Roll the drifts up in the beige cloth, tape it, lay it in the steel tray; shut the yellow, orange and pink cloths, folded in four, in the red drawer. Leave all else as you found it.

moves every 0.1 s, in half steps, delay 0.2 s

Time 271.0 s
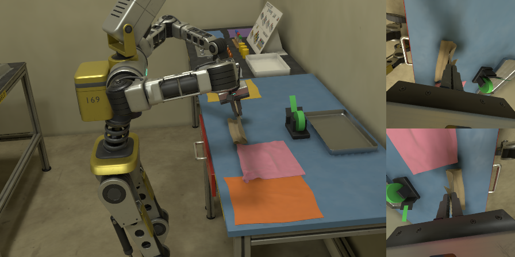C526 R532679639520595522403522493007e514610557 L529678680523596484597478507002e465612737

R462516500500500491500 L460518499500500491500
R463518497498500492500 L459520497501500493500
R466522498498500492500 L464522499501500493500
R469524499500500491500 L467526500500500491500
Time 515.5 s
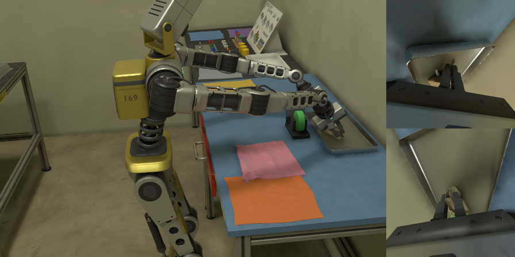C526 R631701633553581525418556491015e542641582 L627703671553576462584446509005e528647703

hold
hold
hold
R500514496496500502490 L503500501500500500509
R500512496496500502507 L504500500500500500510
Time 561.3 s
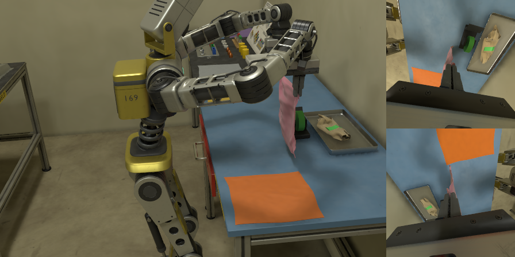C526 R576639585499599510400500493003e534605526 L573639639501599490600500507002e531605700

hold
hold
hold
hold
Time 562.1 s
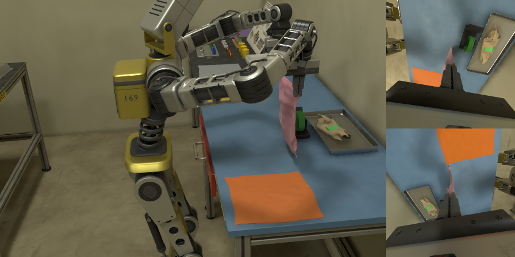C526 R576639585499599510400500493003e534605526 L573639639501599490600500507002e531605700

R484502499499506503500 L496500497500506500500
R465506496498514505500 L491502495500514500500
R448506493498522505500 L485504492503520501500
R437508492497526508500 L484504490503526501500
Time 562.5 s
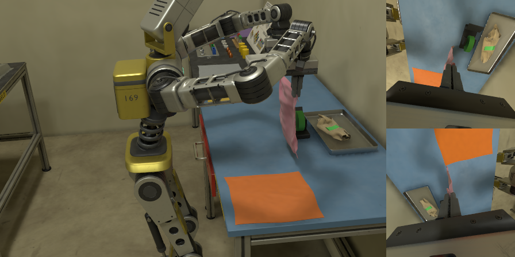C526 R573640585498600509400498498003e533605524 L572639639500599490600500502002e531606700

R433508494497528508500 L485504487502528499500
R437508497498528510500e480494476 L488504488502528499500
R444506502498528510500 L493504486501528497500
R449506504496528511500 L499504483501530497500
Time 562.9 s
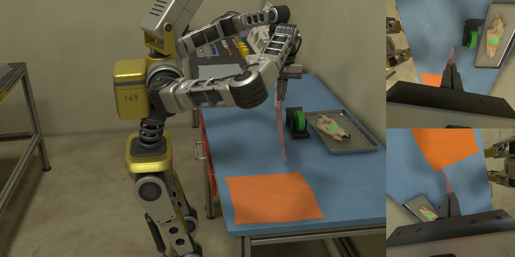C526 R559642584495600508402494518003e528605518 L569640636499600491598500482002e532606699

R452506507496530511500 L503504483500532496500e504494485
R453504509499530512500 L505502482500530496500
R453502509498530510500 L503500483500530496500
R452502507498530510500 L502502481502530495500
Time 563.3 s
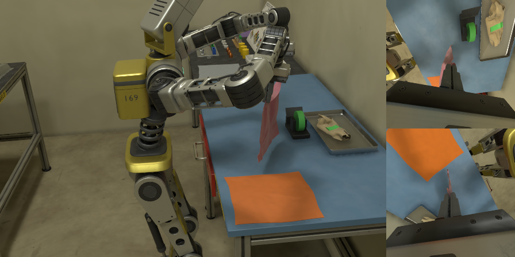C526 R549643585489599508409487539003e527604516 L569641633500600492592497461002e533606696

R452504507498530510500 L502502481502530495500
R453506509498530510500 L504502480500530496500
R453504509498530510500 L505502482500532496500
R454504510498530510500e489490492 L502504481500532496500
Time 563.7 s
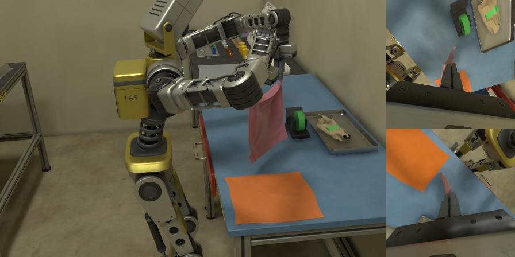C526 R538644587485598509421482558003e525604514 L570641629501600493581495441002e534606692

R463504515500530509500e491488495 L501502478499530494500
R472504520502530508500 L501502473499530494500
R476504524503530507500 L503504472498530496500
R476504524503530507500 L503504472498530496500
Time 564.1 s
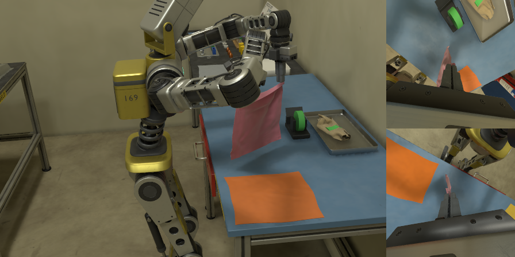C526 R530645590481597513437478575003e523602514 L570642624504600492565492424002e535607689

R476504524503530507500 L500502471497532495500
R476504524503530507500 L500502471499532494500
R476504524502530508500 L500502471499530494500
R478506524502528508500 L502504471498530496500
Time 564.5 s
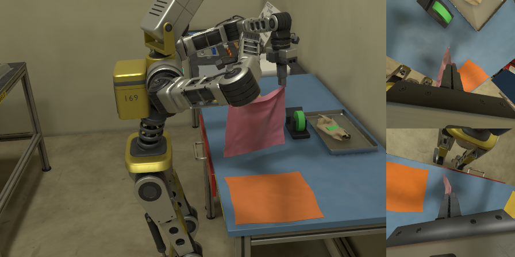C526 R525646595479596519457473586003e523601514 L570643618505599490545489411002e536608685

R478504524503530505500 L500504471498532496500
R478504524503530505500 L501504473499530494500e502498481
R479504521503528505500 L501502473499528494500e500494482
R481504520503524505500 L501502478498526496500
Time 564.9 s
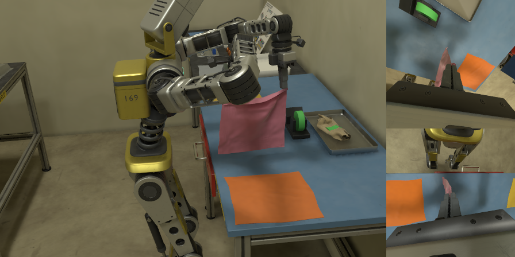C526 R520647600480595525478471593003e524600515 L571643612506599488523487404002e536608680

R485502516503518505500 L500502482499520498500
R490502511502514504500 L500500487499514498500
hold
R498500501
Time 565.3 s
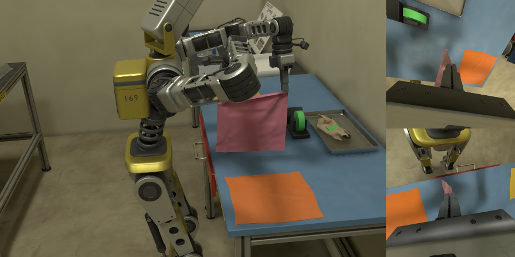C526 R517647603480594529491469595003e524599516 L571644608506599487509486401002e536608678

hold
hold
R500502500 L500502500
R499510503498500501500 L500510504
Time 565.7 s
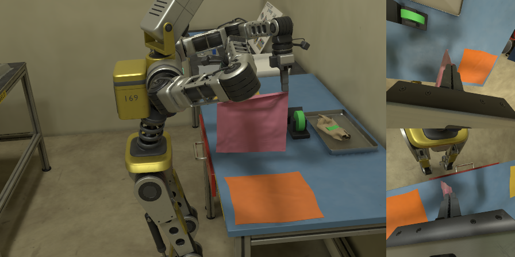C526 R517647604481594529493469595003e524599516 L571644608506599486507486401002e537608677

R499520507e508496512 L500520509
R499528512496500500500 L501530511
R498532514 L500534513
R497536517496500500500 L499536516
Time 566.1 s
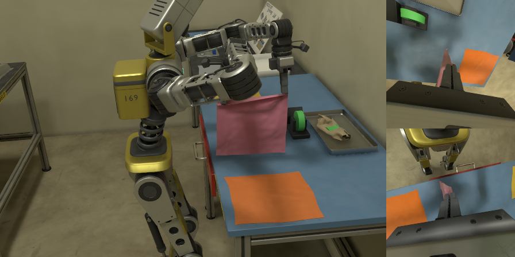C526 R517651605481594528493471595003e525598518 L571647609506599487508486401002e537611679

R499534521 L499534521
R498530525496500500500 L498530525
R498526529496500500500 L500526529
R498526529496502500500 L498524529500502500500
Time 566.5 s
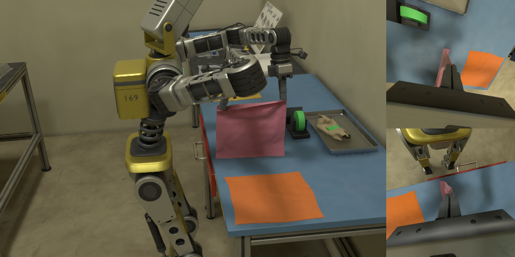C526 R516658609481595525493473596003e530599524 L570655613506599487508486401002e537615685

R498526529497502499500 L498526529
R498526529497500499500 L498526529
R498526529497500499500 L498528529
R497528528497500499500e516496543 L498528529503500501500
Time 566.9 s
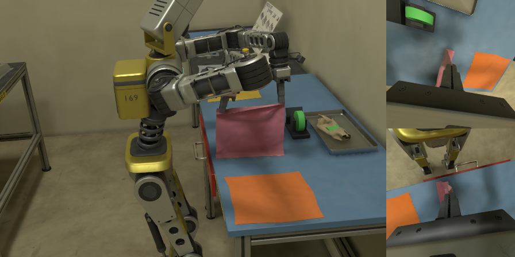C526 R516663615481596522493476597003e534598531 L570659619506599486507486401002e536618689

R497528528497500499500 L498528529
R497526528 L498526529
R498526529497502499500 L498526529501500502500e492508526
R498528529496502497500 L498526529
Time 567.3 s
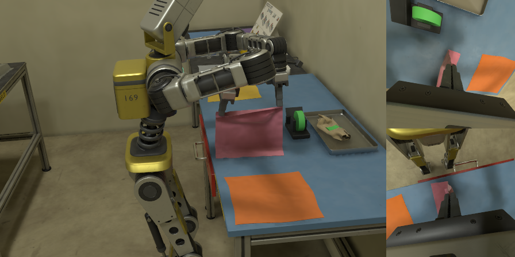C526 R515669621482596520493478597003e538598540 L569666625506599488507487401002e535621695

R497528530 L497528528503500501500
R497526528499500498500 L498528529
R497526528497500499500 L499528527
R497526528497500499500 L499524527
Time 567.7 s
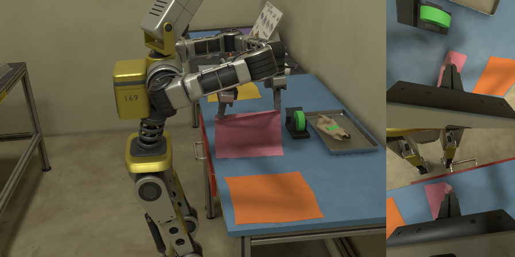C526 R515676628483597518493480598003e542600552 L569672632505599489507489401002e533624702

R498522523497500499500 L498522525503500501500
R499516516 L500518518
R499512512499500498500 L499512512
L499506507
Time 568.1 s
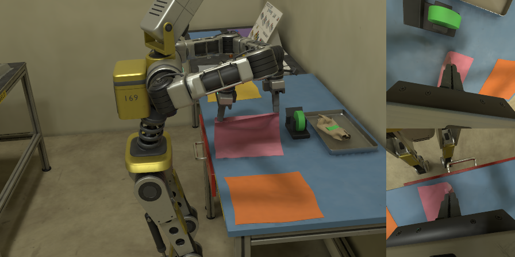C526 R515680633484597517493482598003e543602558 L568677637504599490507489401002e531626705

R499502503
hold
hold
hold
R500504496 L501504493503502501500
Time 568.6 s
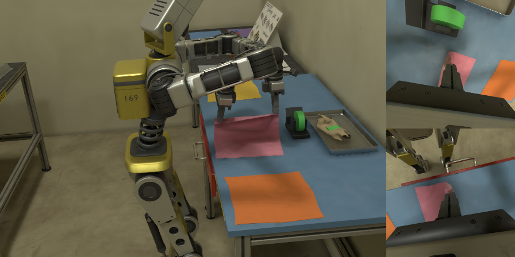C526 R515681634485597516493482598003e543602561 L568678638504599490507490401002e531627706

R499510489499502498500 L500510487
R500516482499504498500 L501516479505502502500
R500518480501504497500 L500520476508502503500
R499518478501504497500 L499522474510504502500
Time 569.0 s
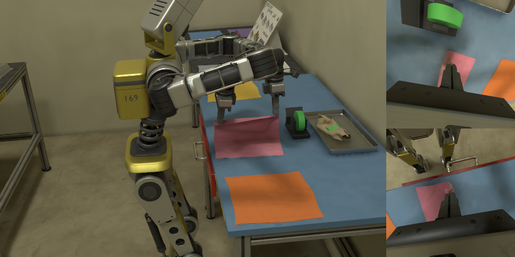C526 R515683632486598516494483598003e543603560 L568680635503600492506492401002e532628703

R499518478 L501522473508504503500
R500518480499502498500 L499520474508504503500
R500520480498504496500e498496496 L500522476
R498522481496504497500 L500524476503504501500
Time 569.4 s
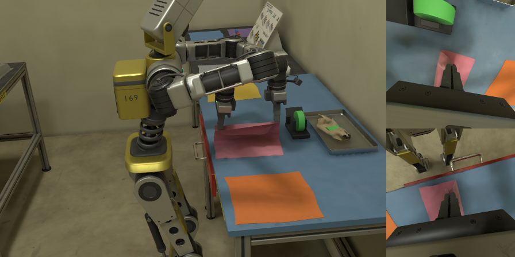C526 R514687628488598517496482598003e543604557 L568684630500600499504499400002e535629695

R498522486495504498500 L499524478
R498522486495504498500 L498526477501504502500
R500522485494506496500 L498526477501504502500
R500522485494506496500 L498526477500504500500
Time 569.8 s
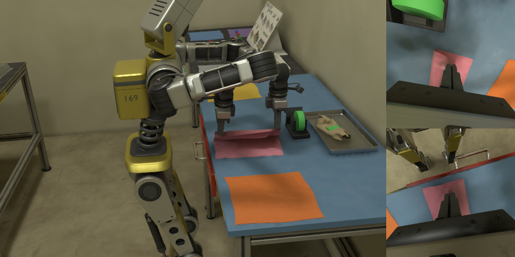C526 R514692624490599514498485599003e544604557 L568690625499600500501500400002e536632689

R498522486495504498500 L499526478500504500500e503504479
R498524486495504498500 L499528478500504500500e502508477
R499524487494504496500 L501526478498506501500e502512477
R499524489494506496500 L500528480499506503500
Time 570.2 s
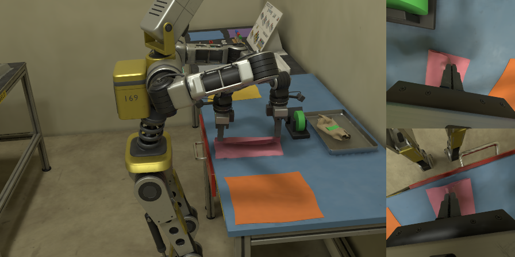C526 R514697621493599511502489599003e544605559 L568695620499600500499500400002e537634684

R499522489492506497500 L500528482501504502500
R499522489493504499500 L500526482500504500500
R500520491495504498500 L499522483500504500500
R501514493496504497500 L499518487
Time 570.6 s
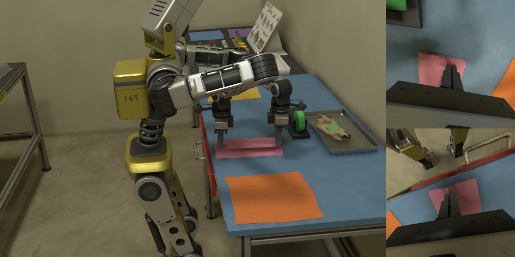C526 R514701619495600506505494600003e544607562 L568701616497600500495500400002e537636680

R500510496497502499500 L500512491500502500500
R499506498 L500506496
hold
hold
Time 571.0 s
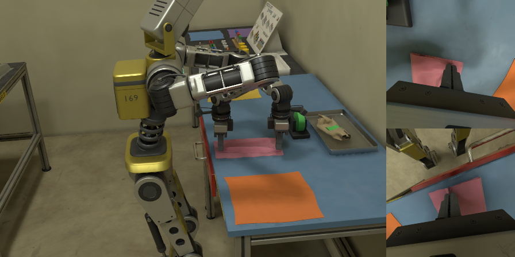C526 R514704618496600504507496600003e545609563 L568704614497600500493500400002e537638677

L500500500
R500500500499500498500
R500504496496496497500 L501506497500498500500
R499510494496492495500e500494518 L500510496500494500500
R501512493495492494500 L502512495499490498500
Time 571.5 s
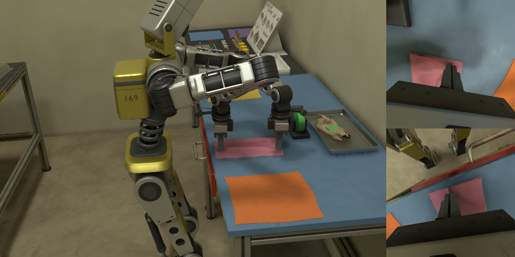C526 R514704618497600504507496600003e545609564 L568704614497600500493500400002e537638677

R501510493495492494500 L502510495500490496500
R500506496 L501508497
R499504498499498498500
hold
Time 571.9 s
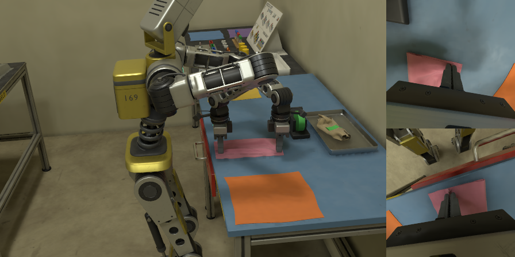C526 R514706616501600500500500600003e545608568 L568706613499600500500500400002e537640676

hold
R498502496500500500510 L501504497501500502510
R499502494500500500512 L500504496501500502508
R500502491 L500502496
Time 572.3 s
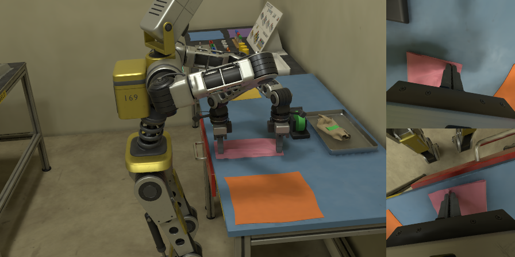C526 R514707616502600500500500600003e545608568 L568706613499600500500500400002e537640676

R500502491500500500507 L498502496498500501505
R500502491 L500502496
R500502491498500501506 L500502496500500500504
R500502491
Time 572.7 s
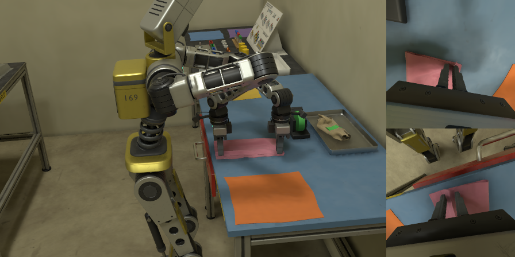C526 R514706615502600501500499600021e545608566 L568706611498600500500500400014e537640675

R500504491500502500507 L500502496500500500504
R500502491 L500502496
R500502491500500500506 L500502496500500500504
R501504493 L500502496
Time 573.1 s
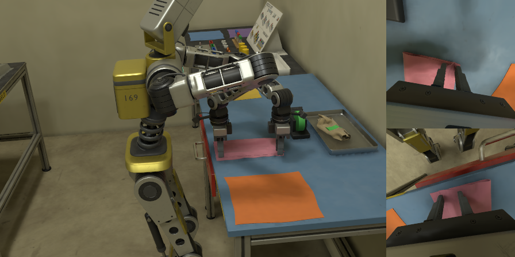C526 R514706613502600500500500600034e545608565 L568706611498600500500500400022e537640674

R501502493 L500502496
hold
hold
hold
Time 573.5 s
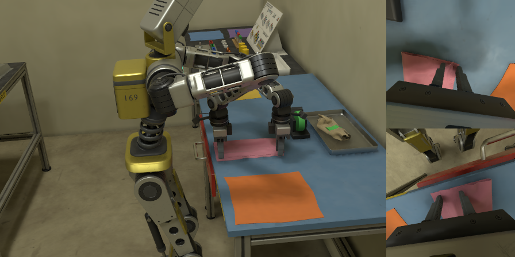C526 R514706612502600500500500600040e545608564 L568706610498600500500500400026e537640673

R501490497500500500503 L499490498
R502476495500500500503 L498478496500500500503
R505464487499494503500 L497466493500494500500
R509460481499486503500 L496460486498488501500
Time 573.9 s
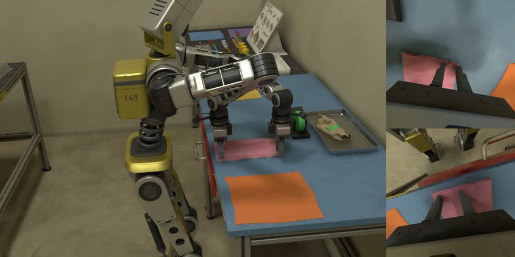C526 R514705611502600500500500600043e544606562 L568705609498600500500500400026e537639673

R511460473499480503500 L493460481499482503500
R513462467500478504500 L492462479499478503504
R513462467500478504500 L492460477501476502500
R513464467499478503497 L492460477501478502500
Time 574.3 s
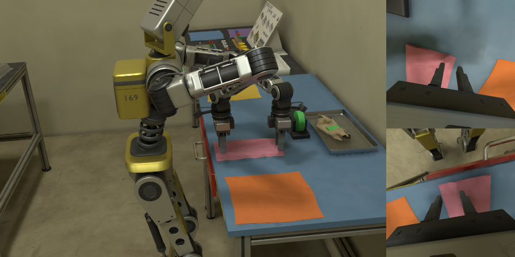C526 R516698607501600500491500600043e542600556 L567698607497600499508500400029e537636672

R512466470499480503500e476472454 L492464479499480503500
R511470473499482503500 L494470483499482503503
R510476480499486503500 L496476486499484503500
R507484486499490503500 L495482489501490502500
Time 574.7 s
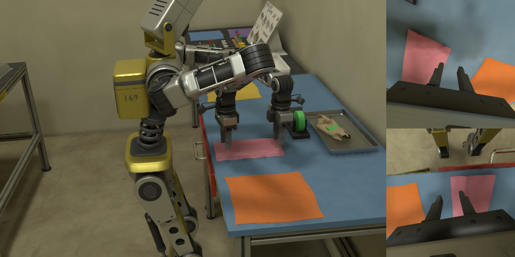C526 R519689600498600500473500596040e536593542 L565689602496600499526500403036e538632668

R503492492 L497490495500496500500
L499498498500498500500
hold
L500500500
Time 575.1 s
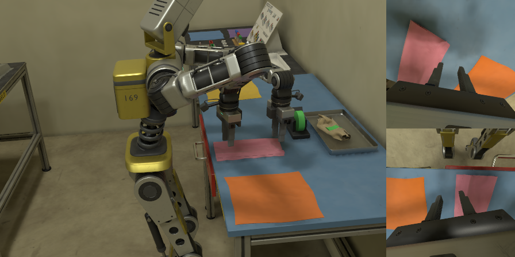C526 R520686597496600499468499595040e535592538 L564686600495600498532500405036e538631667

R503500496500498500500 L500500500
R508502479500490500500 L497502493500492500500
R515504457501482497500 L492506484498482501500e500494491
R523504436503474496500e467534411 L486508475498472501500e501498488
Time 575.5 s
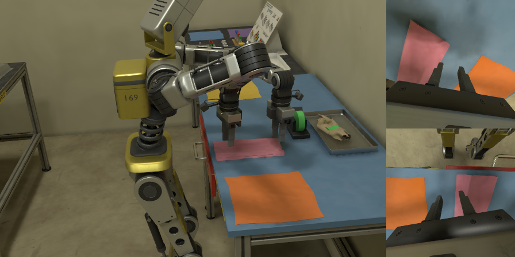C526 R520686596496600499466500594040e534592536 L564686600495600498533500406036e538631666

R528504423501468497500e454564382 L485508472498468501500
R529508416501466497500e438580381 L483510468499466503500
R529508416501464497500e423578388 L484510470499464503500
R530506413501464497500e414560410 L482508471498464501500
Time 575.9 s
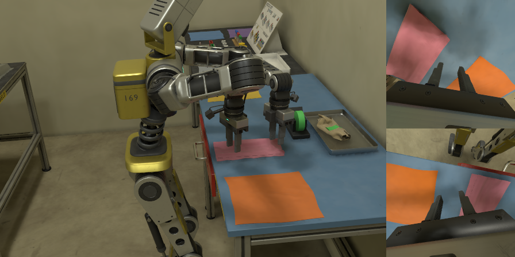C526 R525687584498600500451499587040e528599520 L562687595495600496549499413036e537631664

R531506415501464497500e410552425 L482508471498464501500
R531506415501464497500 L484510470497466504500
R531506415501464497500 L484510470497466504500
R531506415501464497500 L484510470498464501500
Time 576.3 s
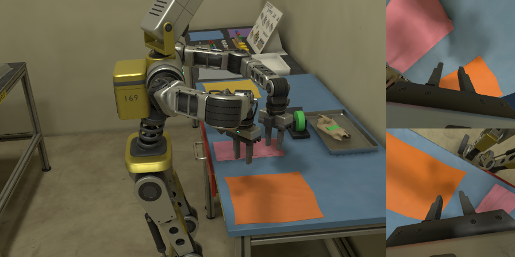C526 R532688564500600502427499569040e505616496 L558689588495600494573500432036e536634659

R530508418501464497500 L484510470498464501500
R529514420501464497500 L483514473498464501500
R529520425499464498500 L484518475500464500500
R530524427499464498500 L484520475500466500500
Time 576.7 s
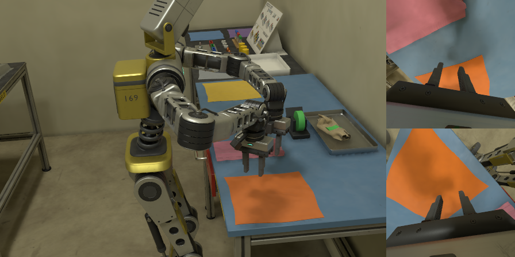C526 R538690548501600503414499550040e493621491 L555691582495599491587500450036e535635656

R530526427500462500500 L484522475500464500500
R530526427500462500500 L484522475500464500500
R529526429497464499500 L484520475500464500500
R527524434499468498500 L485520476500468500500
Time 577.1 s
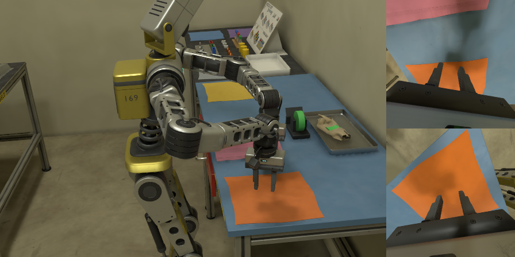C526 R544694532500600504403499525040e486624490 L551695577497599490597500475036e534638652

R523520441500470500500 L486518480500472500500e492504484
R520516453500476500500 L489512485500478500500e495500489
R513512467497482499500 L493508490500484500500
R508506483 L497504493500490500500
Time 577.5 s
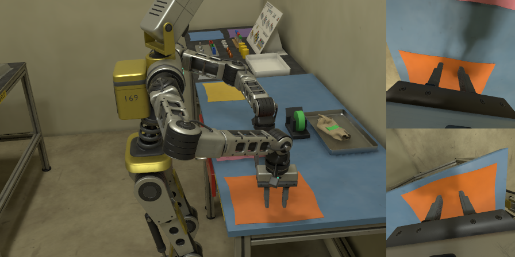C526 R550700518500600504400500501040e486625490 L548700572500599490600500499036e532640647

hold
hold
hold
R500504500 L501506502
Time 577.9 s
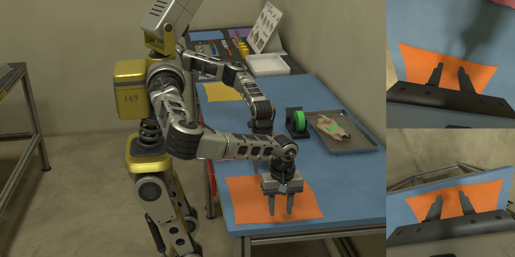C526 R552701513500600503400500493040e487624490 L547701570501600490600500508036e531640646

R499508498 L500510500
R499514498 L500514500
R499518498 L500516500
R499518498 L500518500
R501518497 L500518500
